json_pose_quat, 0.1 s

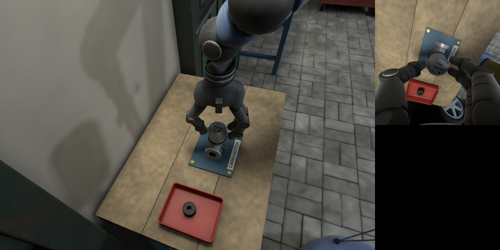R 716 -44 111, 0 -1 -100, -92 -38 1, 52, tips 0 -38 176, 15 37 178, -15 37 178. Camera 589 299 599, 33 -52 -79, -89 -45 -8
{"arm": {"position": [0.716, -0.044, 0.111], "rotation": [0.004, 0.831, -0.556, 0.000], "gripper": 0.052, "thumb": [0.000, -0.038, 0.176], "index": [0.015, 0.037, 0.178], "middle": [-0.015, 0.037, 0.178]}}

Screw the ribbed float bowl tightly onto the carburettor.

{"arm": {"rotation": [0.004, 0.931, -0.366, 0.000], "gripper": 0.053, "thumb": [0.000, -0.039, 0.176]}}
